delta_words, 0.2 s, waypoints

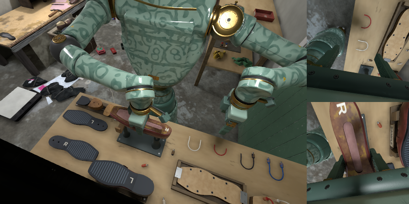R -20 522 267, 3 100 0, -32 1 -95, 58. L 281 492 275, 0 100 0, -34 0 -94, 88. Base. Camera 1498, 3 81 58, 100 -3 0

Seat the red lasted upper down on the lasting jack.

R down 4 away 1 tipright 1 close 11 L right 0 B500500500
